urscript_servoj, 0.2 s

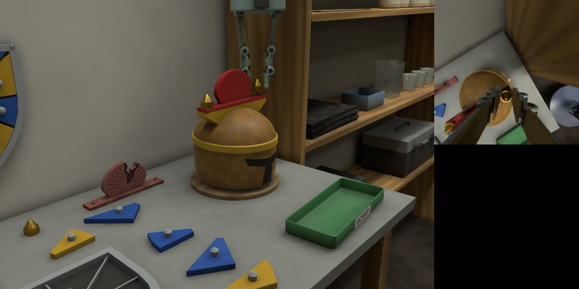R joints -33 43 97 -1 39 -108, 710 444 247, 0 0 -100, -62 -78 0, 27. Torso joints 212. Camera 49 1241 420, 68 -67 -32, -71 -71 -3
servoj([-0.5803, 0.7579, 1.7001, -0.0089, 0.6818, -1.8826])
rq_move(216)
set_torso([0.212])

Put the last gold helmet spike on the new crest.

servoj([-0.5765, 0.7628, 1.7004, 0.0050, 0.6777, -1.8971])
rq_move(232)
